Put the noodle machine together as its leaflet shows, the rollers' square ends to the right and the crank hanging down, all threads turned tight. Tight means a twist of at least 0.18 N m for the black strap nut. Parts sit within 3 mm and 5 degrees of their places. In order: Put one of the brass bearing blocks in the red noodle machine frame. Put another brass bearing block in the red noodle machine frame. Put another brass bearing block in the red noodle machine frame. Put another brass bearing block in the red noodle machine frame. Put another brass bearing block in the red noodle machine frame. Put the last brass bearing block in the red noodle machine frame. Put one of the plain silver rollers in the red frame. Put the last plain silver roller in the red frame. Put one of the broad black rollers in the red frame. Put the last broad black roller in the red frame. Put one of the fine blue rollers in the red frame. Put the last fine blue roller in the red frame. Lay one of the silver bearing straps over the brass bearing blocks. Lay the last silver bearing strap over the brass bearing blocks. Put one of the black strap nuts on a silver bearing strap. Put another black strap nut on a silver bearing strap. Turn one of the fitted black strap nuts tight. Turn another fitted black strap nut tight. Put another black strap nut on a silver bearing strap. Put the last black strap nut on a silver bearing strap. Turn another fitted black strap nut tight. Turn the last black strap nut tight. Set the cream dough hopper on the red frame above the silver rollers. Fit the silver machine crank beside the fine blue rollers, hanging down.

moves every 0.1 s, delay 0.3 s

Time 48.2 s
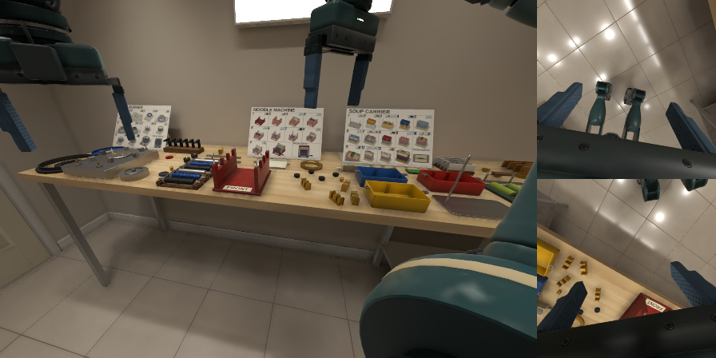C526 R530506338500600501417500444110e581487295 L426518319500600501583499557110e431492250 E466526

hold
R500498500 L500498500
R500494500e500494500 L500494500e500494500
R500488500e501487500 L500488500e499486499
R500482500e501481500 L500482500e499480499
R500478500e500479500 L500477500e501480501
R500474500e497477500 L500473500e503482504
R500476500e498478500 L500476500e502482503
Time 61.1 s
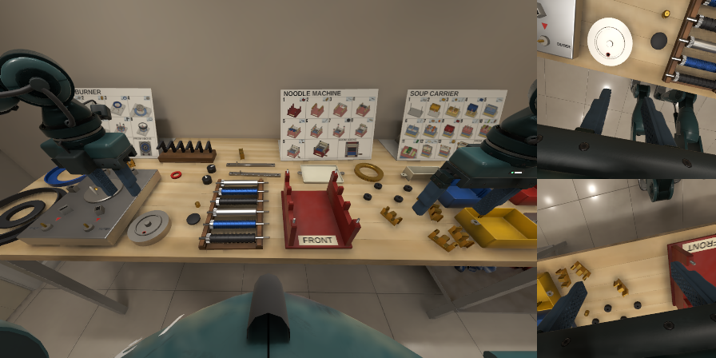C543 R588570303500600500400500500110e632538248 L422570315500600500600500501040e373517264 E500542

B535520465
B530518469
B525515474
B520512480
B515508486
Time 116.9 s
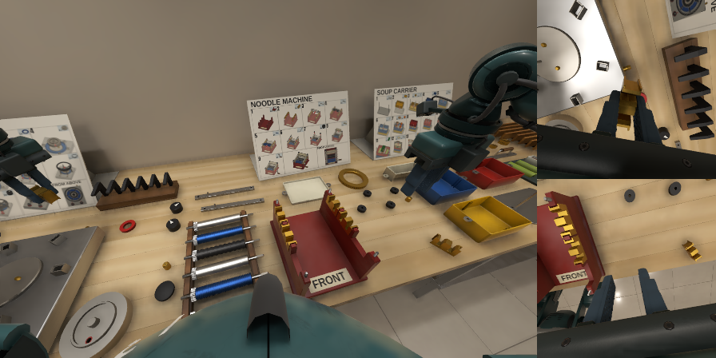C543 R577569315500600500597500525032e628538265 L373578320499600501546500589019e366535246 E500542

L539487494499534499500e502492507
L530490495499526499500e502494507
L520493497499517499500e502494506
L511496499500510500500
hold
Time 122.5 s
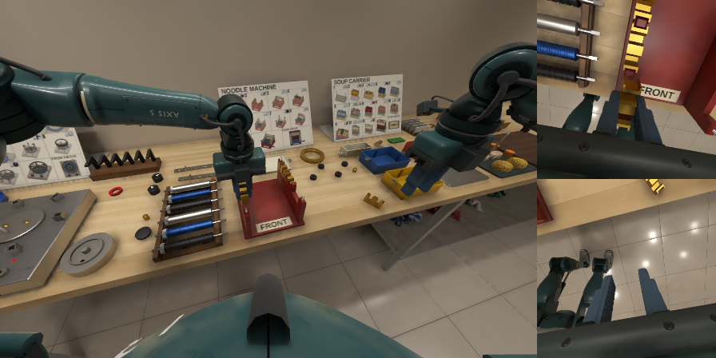C543 R577568315500600500597500525032e628538265 L483588330500600500597500526019e416518302 E500542

L499505499
L500505500
L500505500
L500505500
L500504500
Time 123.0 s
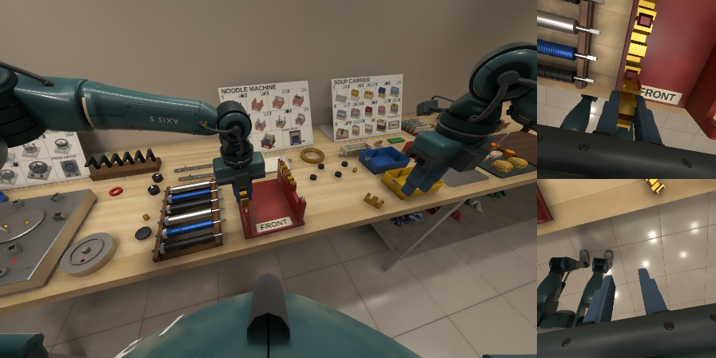C543 R577568315500600500597500525032e628538265 L483591330501600501596499527019e415519303 E500542

L500504500
L500505500
L500505500
L500505500
L500505500
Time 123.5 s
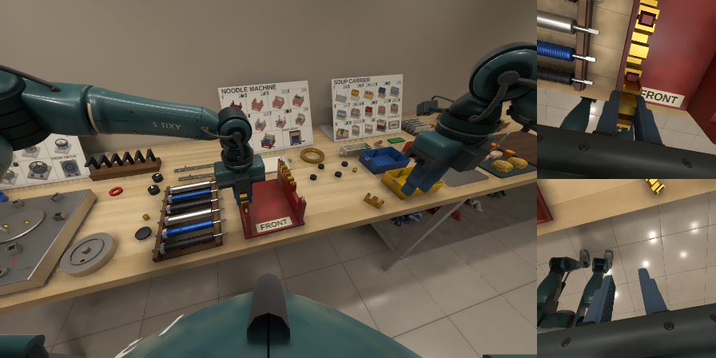C543 R577568315500600500597500525032e628538265 L483594330501600501596499527019e415521303 E500542

L500505500
L500504500
L500504500
L500504500
L500505500
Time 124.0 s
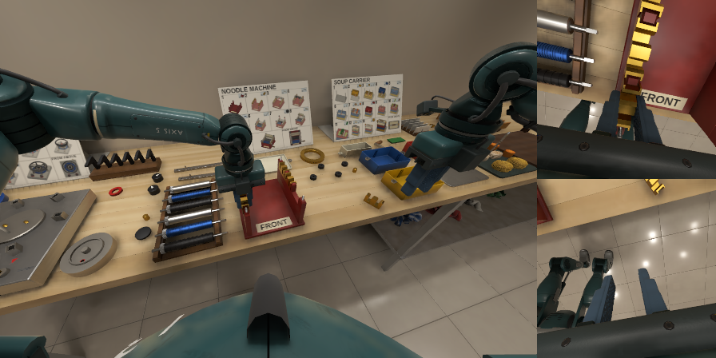C543 R577568315500600500597500525032e628538265 L483597330501600501596499527019e416522304 E500542

L500505500
L500504500
hold
L500503500
hold
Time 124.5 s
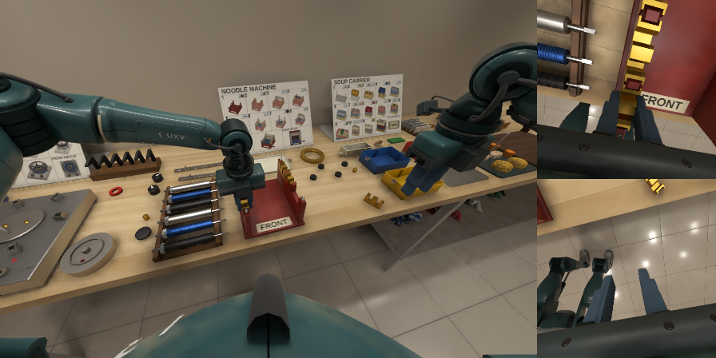C543 R577568315500600500597500525032e628538265 L483599330501600501596499527019e416523304 E500542

hold
L500500500
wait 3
R504506509500496500506 L500500500500500500513
R508514519500492500500 L500499500
R513522530500487500500 L500491500
R517527538500483500500 L500480500
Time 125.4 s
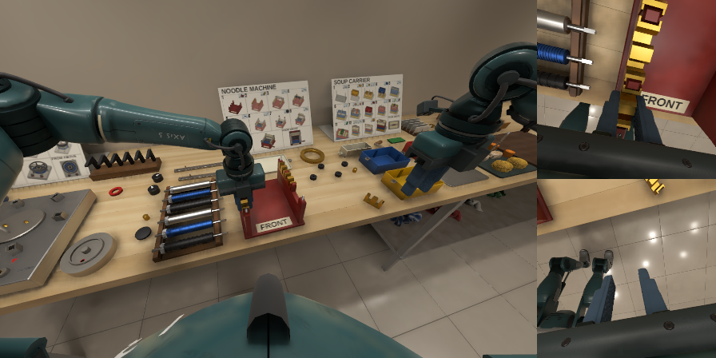C543 R578569317500600500596500527032e628538266 L483599330500600501596499527020e416523304 E500542

R519530542500481500500 L500470500
R519531542501481500500 L498464500
R518530541501482500500 L492468499
R516528537501484500500 L483476496
R512528529501488500500 L470483493
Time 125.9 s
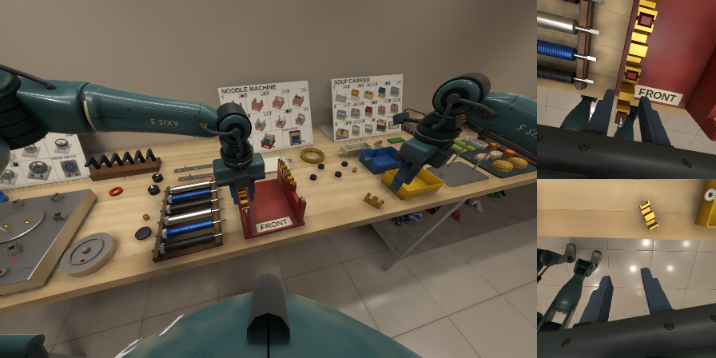C543 R586582334500600499586500551038e625542271 L483590330501600501596499527032e415520303 E500542

R509529520501491500500 L458488491e465494478
R505524511 L450489489
R501516504 L448488488499499501500
R500508501 L446488487
L447488488
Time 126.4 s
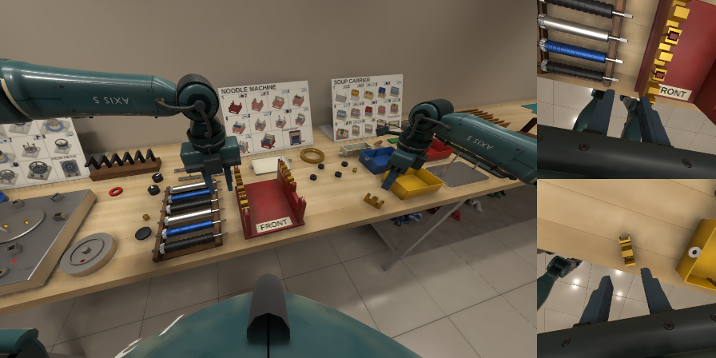C543 R593599350500600499571500570038e619548280 L465578326501600501596499527032e398515291 E500542

R500500500 L447488488
L447488488e470509460
L453489489e476509464
L460491491e482510471
L471494494
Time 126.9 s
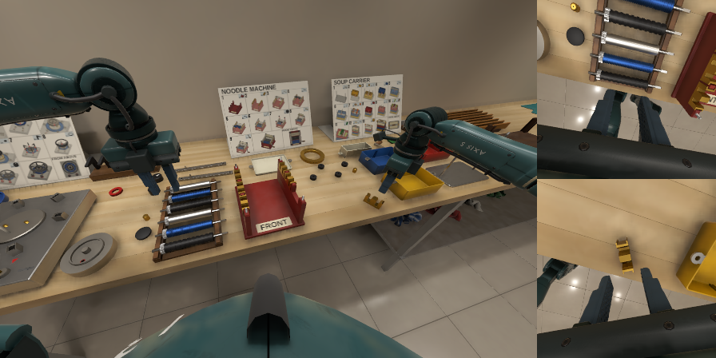C543 R593601350500600500571500570038e619548280 L439572320501600501596499528032e381519276 E500542

L482496497
L492498499
hold
L500500500
R500500500500499500500
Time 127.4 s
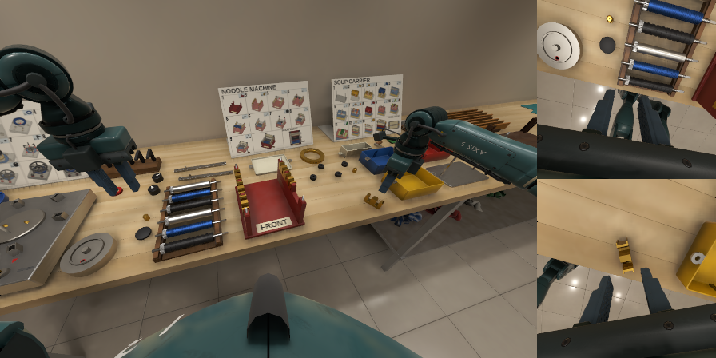C543 R593601350500600500571500570038e619548280 L422569316500600500596499528032e372524261 E500542

hold
hold
R499509501500501500500
R497518503500502500500
R496527503499502500500
R497532503500502500500
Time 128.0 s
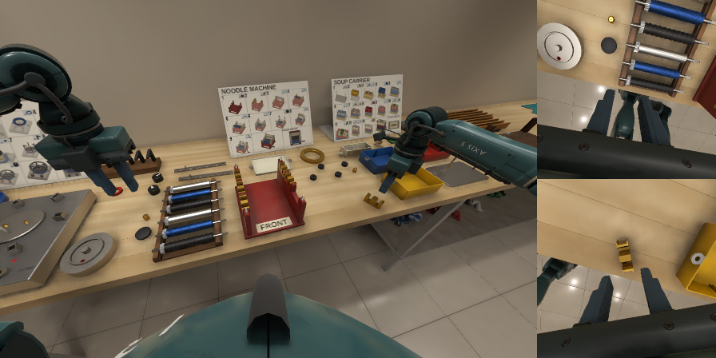C543 R593601350500600500571500571038e619548280 L422569316500600500596500528032e372523261 E500542

R498531501
R499525500
R500518500
R500512500
hold
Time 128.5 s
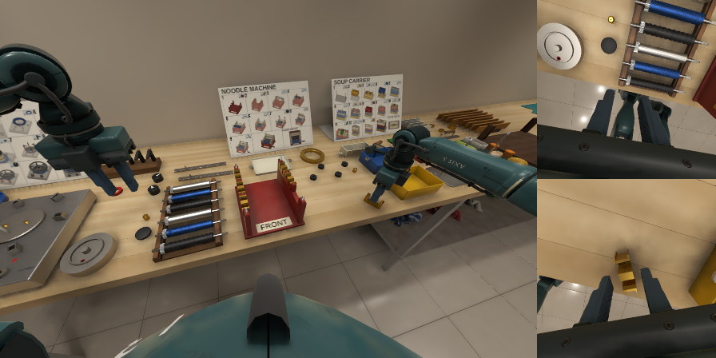C543 R592616351500600500573500568038e616554281 L422569316500600500596500528032e372523261 E500542

R500501500
hold
hold
R501500500500500500462
hold
hold
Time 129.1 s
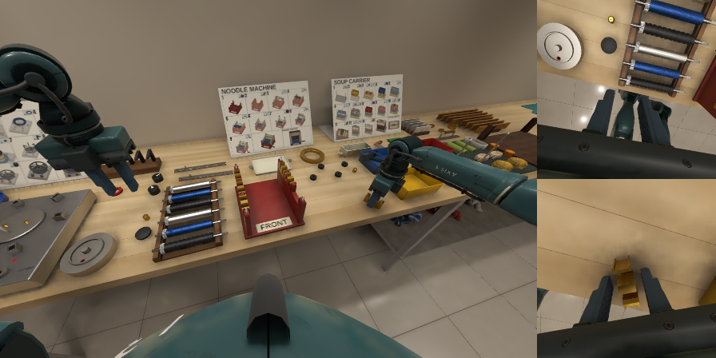C543 R591620352500600500573500569038e616556281 L422569316500600500596500528032e372523261 E500542

hold
hold
hold
R500494500
R500485500
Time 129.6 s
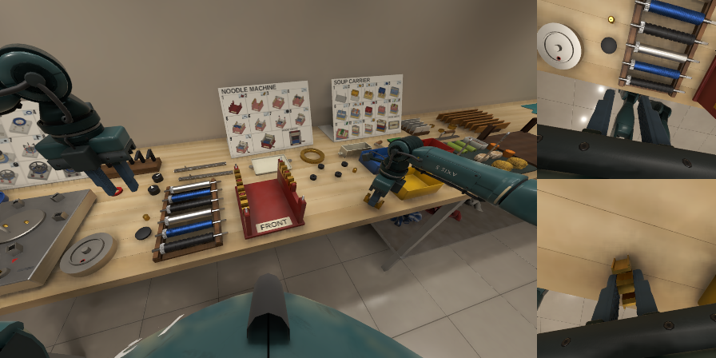C543 R592620352500600500573500569019e616556281 L422569316500600500596500528032e372523261 E500542

R500471501e503486500
R499458500
R499454500
R500459500
R500468500
R500478500
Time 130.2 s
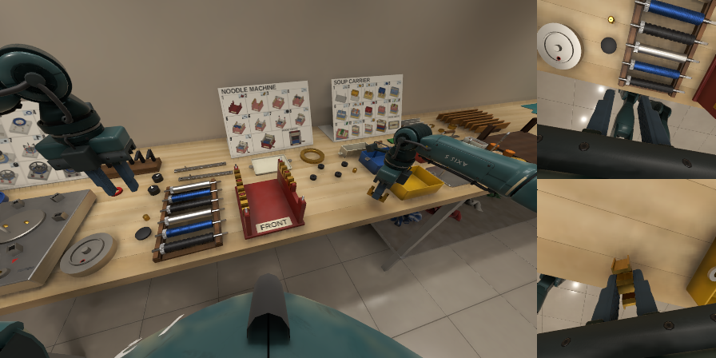C543 R592606352500600500573500568019e618549281 L422569316500600500596500528032e372523261 E500542

R500488500
R500495500
hold
hold
hold
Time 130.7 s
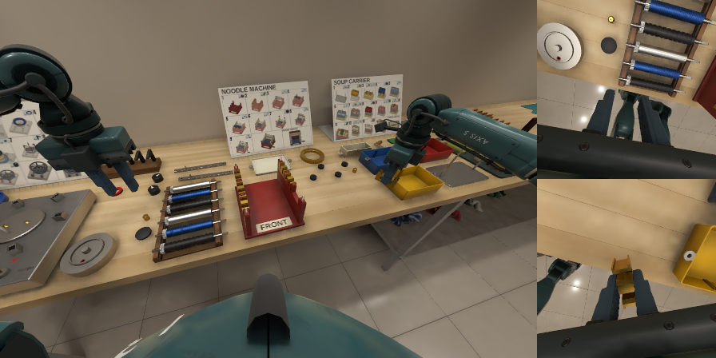C543 R592594351500600500573500568019e618546281 L422569316500600500596500528032e372523261 E500542

R498490500500501500500
R494481499
R483480498500503500500
R473487496499505500500
R462493495499507500500
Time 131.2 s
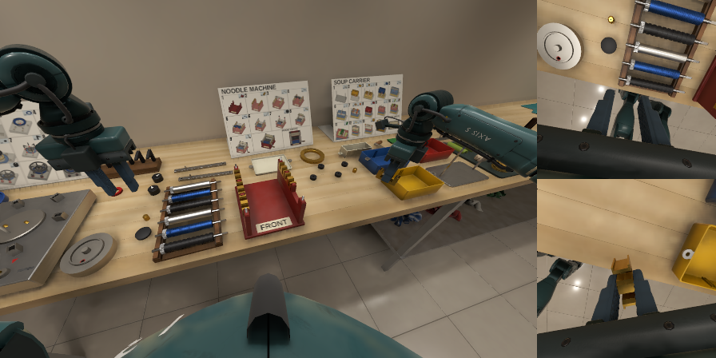C543 R591591352500600500574500568019e617545281 L422569316500600500596500528032e372523261 E500542

R454498493500509500500
R449500492500510500500
R449500492500510500500
R448499492500510500500
R448499492500510500500
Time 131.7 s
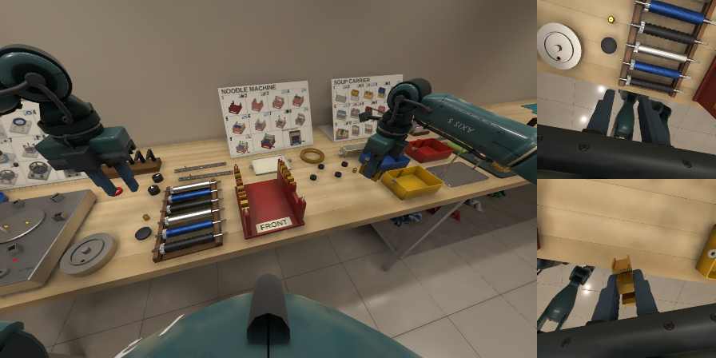C543 R572586349500600500581500558019e614544286 L422569316500600500596500528032e372523261 E500542

R448499493500510500500e474498520
R449499493500510500500e473497519
R450499493500510501500
R454500493500509501500
R462500494500507500500
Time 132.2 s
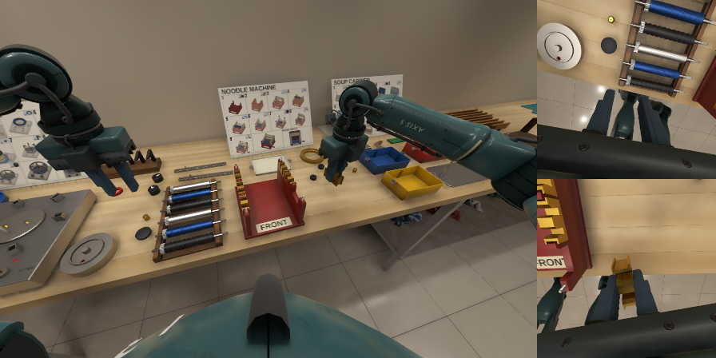C543 R544586345500600500591500542019e602545296 L422569316500600500596500528032e372524261 E500542

R471501496500505500500
R482504498500504500500
R491507499
R497505499
hold
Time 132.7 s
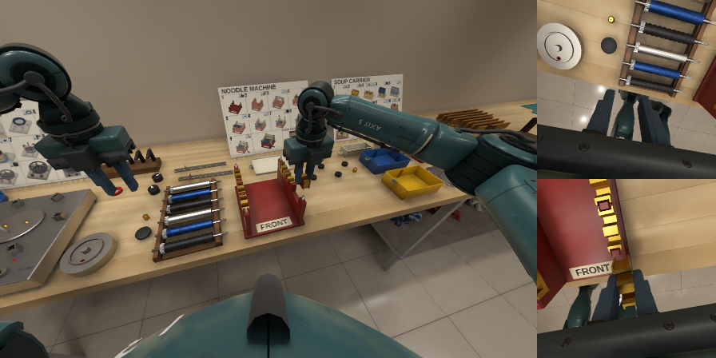C543 R523586342500600500596500529019e588544304 L422568316500600500596500528032e372523261 E500542

hold
hold
R500501500
R500503499500501500500
R500504498
R500504498501501501500
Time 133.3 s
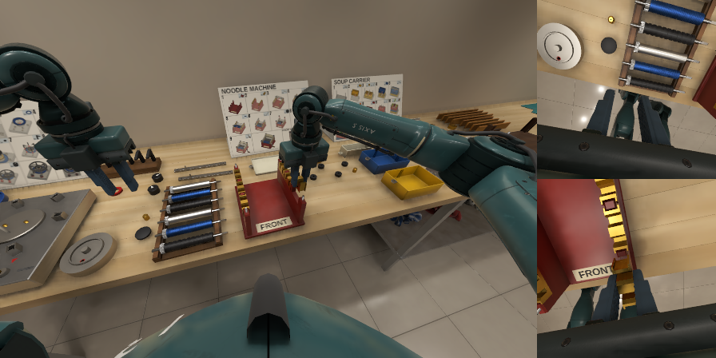C543 R522588342500600500596500528019e586545305 L422568316500600500596500528032e372523261 E500542

R500505499501501501500
R501505499501501500500
R500505499
R500504499
R500504500
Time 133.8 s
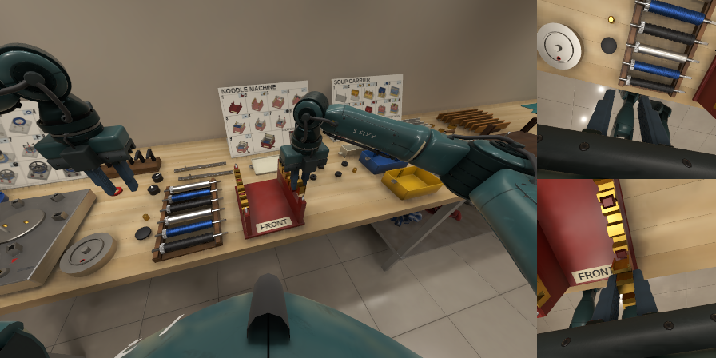C543 R522591341499600501597501526019e587547304 L422568316500600500596500528032e372523261 E500542

R500505500
R500505500
R500505500
R500505500
R500505500
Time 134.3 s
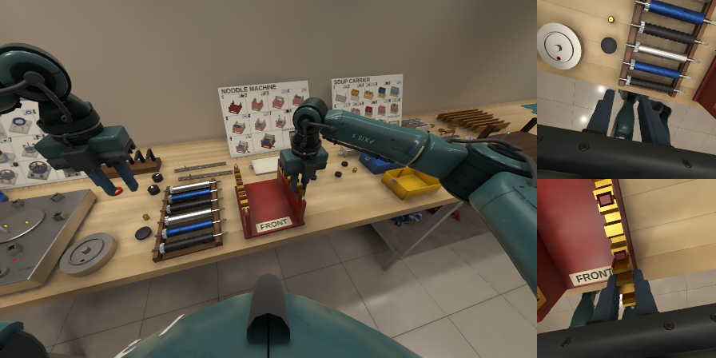C543 R522594341499600501597500526019e587548304 L422568316500600500596500528032e372523261 E500542

R500505500
R500505500
R500505500
R500504500
R500504500
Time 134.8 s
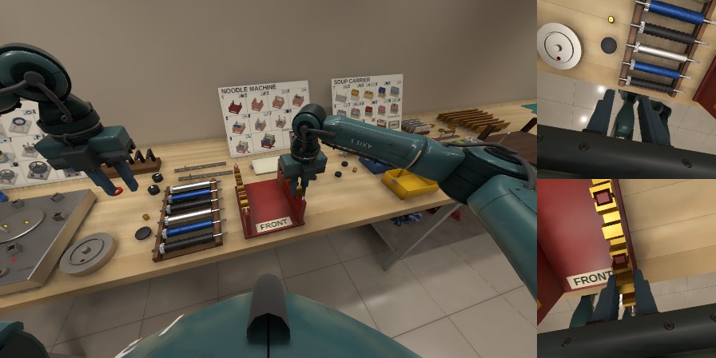C543 R522597341500600501597500526019e587550304 L422568316500600500596500528032e372523261 E500542

R500505500
R500505500
R500504500
R500503500
hold
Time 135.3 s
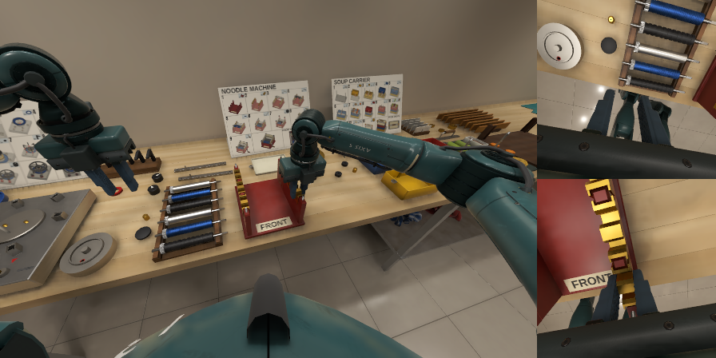C543 R522599341500600501597500526019e587551304 L422568316500600500596500528032e372523261 E500542

hold
R500500500
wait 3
R500500500500500500513 L504505504500491500503
R500499500 L510511509500480500500
R500491500 L517519514500468500500
R500481500 L521524517500458500500
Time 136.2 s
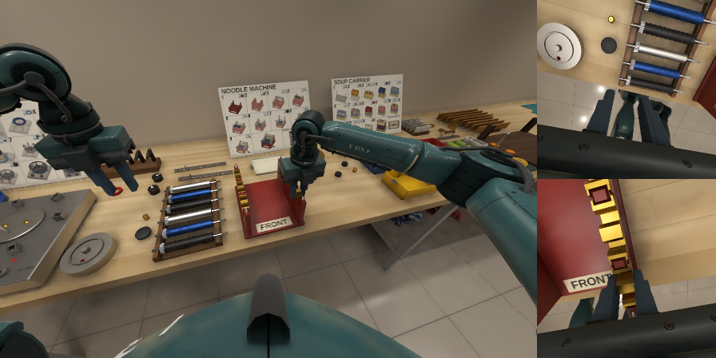C543 R522600341500600501597500526019e587551304 L422568316500600500596500528032e372523261 E500542

R500470500 L523526518500453500500e516494526
R501464499 L524527519500452500500e518494527
R508468496 L523526519500453500500e519497527
R516476493 L523526518501454500500e520500526
R528483488e527484487 L521523517501459500500e518501522
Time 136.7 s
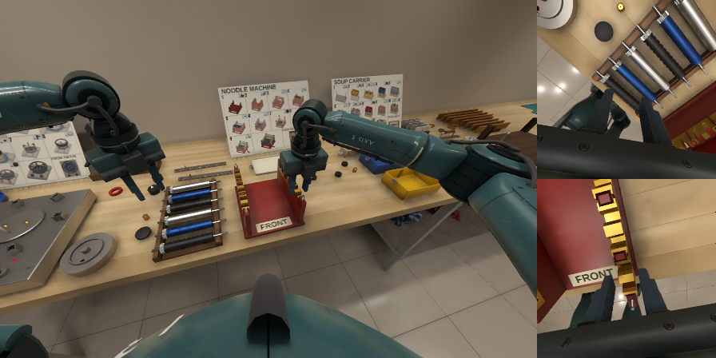C543 R522592341500600501597500526032e587547304 L432579323500600499560501580035e378522272 E500542

R538487483e537486480 L517519514501466500500
R545488479e541492474 L512513509501475500500
R548489478499500500500e539496471 L508508506500484500500
R549489478e540497466 L504504503500493500500
R549488478
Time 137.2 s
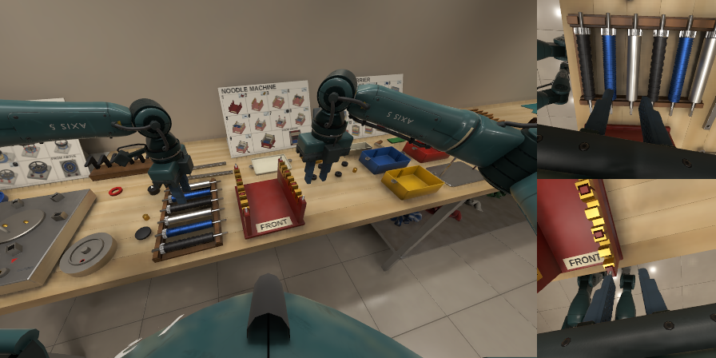C543 R536579334499600502597500526032e603539296 L444593333500600500481500598035e389521286 E500542

R549488477
R549489478499500499500
R543489481
R536491484
R525494489499500500500
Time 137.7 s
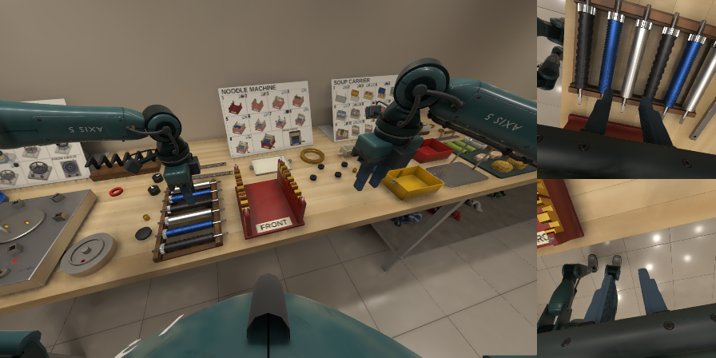C543 R562573322499600501597501526032e622538276 L445594335500600499472500596035e391522288 E500542

R516496493
R508498497
hold
hold
R500500500 L495510500
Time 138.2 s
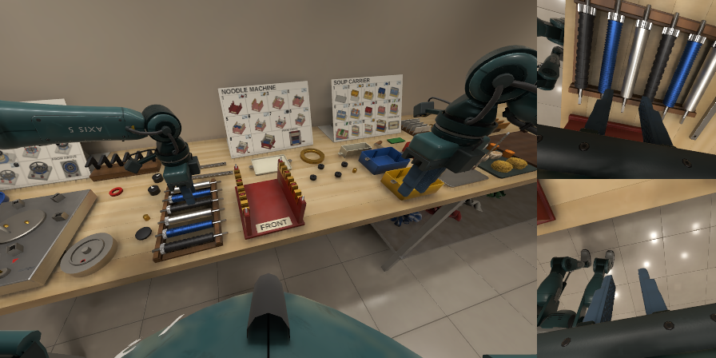C543 R577569315499600500597501526032e628538265 L445594335500600500472500596035e390522288 E500542

L491521501
L489532501500499499500
L490537501
L494536499
L498530500
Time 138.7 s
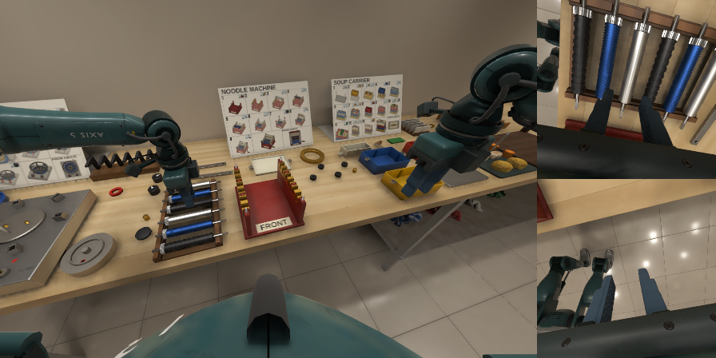C543 R578569315499600500597501526032e628538265 L443599335500600499472500596035e390524287 E500542

L500522500
L500514500
L500507499
hold
hold
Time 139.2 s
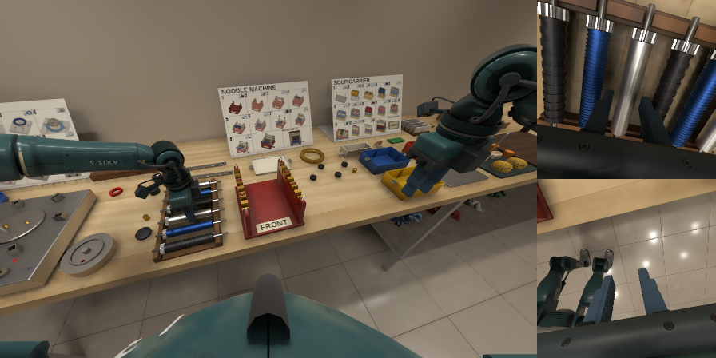C543 R578569315500600500597500526032e628538265 L440616335500600500471500596035e389532289 E500542

hold
L500499501500501500465
hold
L501500500
hold
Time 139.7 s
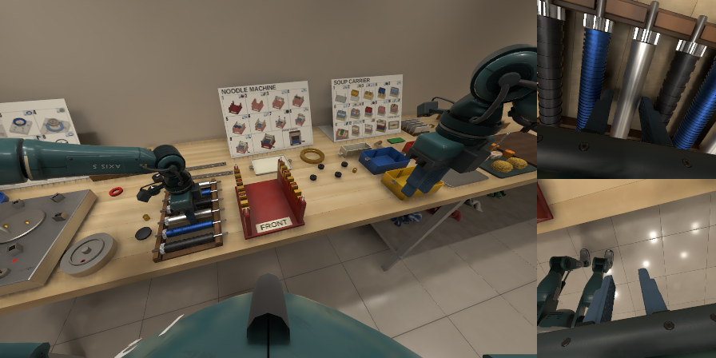C543 R578569315500600500597500526032e628538265 L440618335500600500471500596034e390532289 E500542

L501495500
L500487500
L500473500
L500461500e496481492
L500455501
L500460500
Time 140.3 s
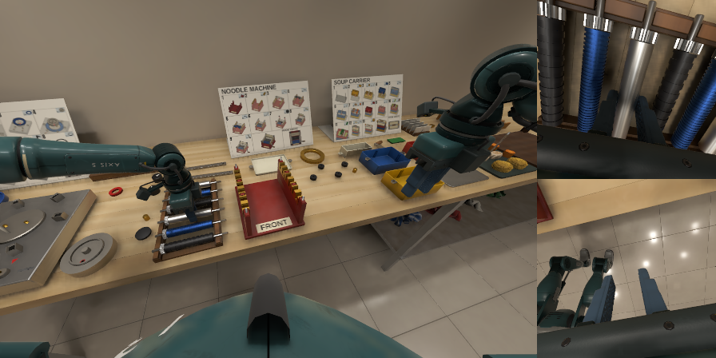C543 R578569315500600500597500526032e628538264 L440615335500600500472501596024e389532288 E500542

L500470500
L500480500
L500488500
hold
hold
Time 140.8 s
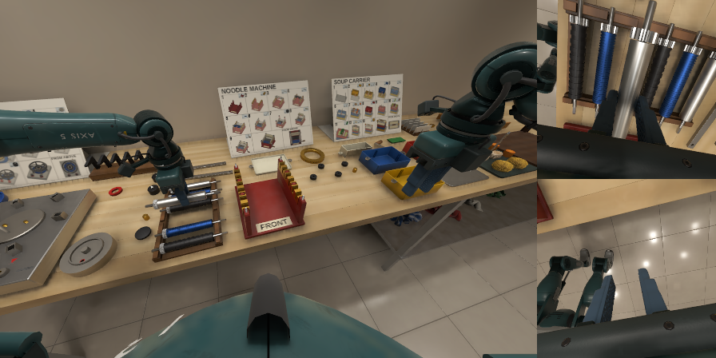C543 R578568315500600500597500526032e628538265 L440596335501600500472500596024e388523285 E500542

hold
L502489501501499501500
L506480503503499501500
L514479508506500502500
L523485514509501503500
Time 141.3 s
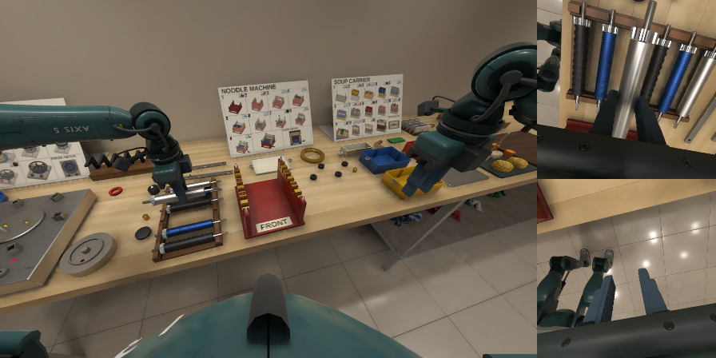C543 R578568315500600500597500526032e628538265 L440593335501600500472501596024e387522284 E500542

L533491520513501504500e522487516
L539495524517501504500e529487520
L543497525519501505500e535489522
L544497526519501505500e540491523
L545497526519501505500e544493522
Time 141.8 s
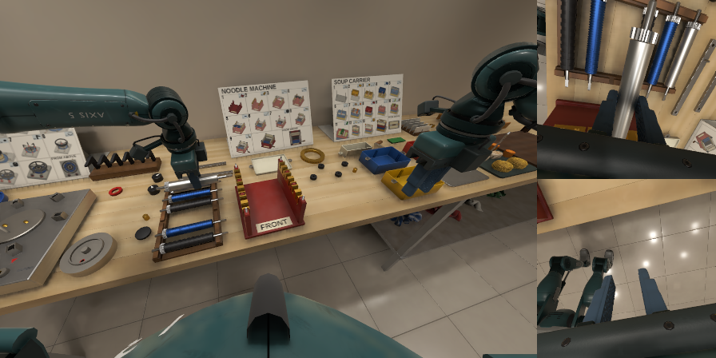C543 R578569315500600500597500526032e628538265 L454586344495598520473479594024e397516291 E500542

L546496527519501505500e547495520
L546496526519501505500e550498518
L544496526519501505500e551500515
L541496524518501505500e549503512
L537496522517500504500e545505508
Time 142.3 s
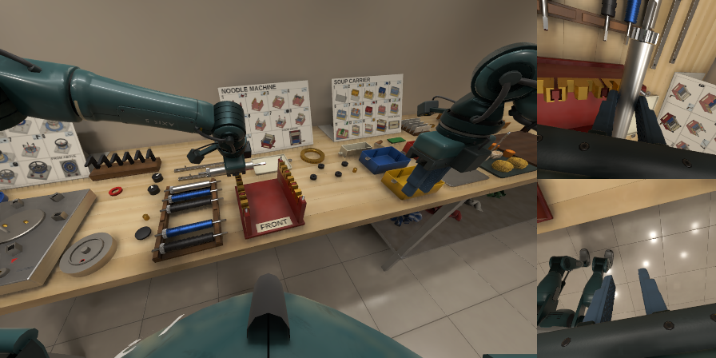C543 R578568315500600500597500526032e628538265 L478584358486584552478446581024e421513302 E500542

L529501517514500503500
L522506512510501503500
L512509507506500502500
L503509503
L499505501501500501500
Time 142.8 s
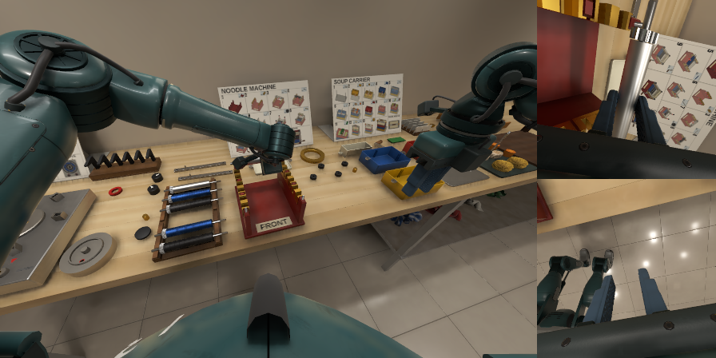C543 R578568315500600500597500526032e628538265 L497585369481566573483425564024e443517307 E500542

hold
hold
hold
hold
hold
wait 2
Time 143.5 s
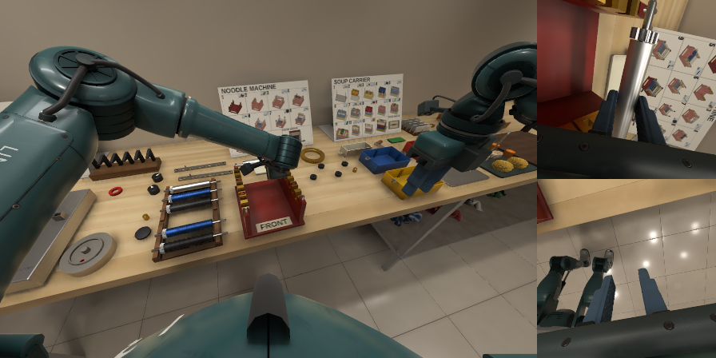C543 R578568315500600500597500526032e628538265 L498588370481564574484423562024e445519307 E500542

L499499499
L496500499501499500500
L495501499
L495501498500498501500
L497502498
L499503499
L500504499
L500504499
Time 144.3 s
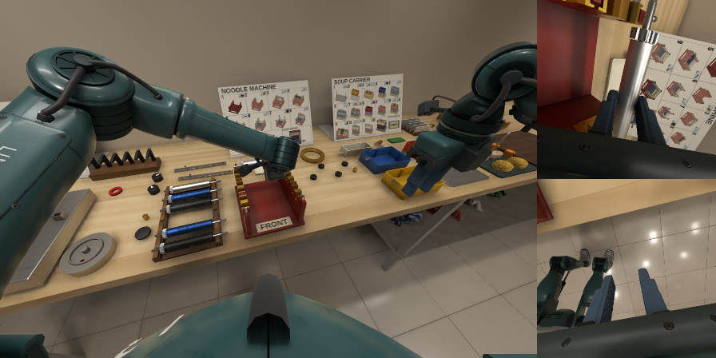C543 R578568315500600500597500526032e628538265 L496589369479564574482423562024e445519308 E500542

L500504499
L500504500
L500504500
L500504499
L500504499
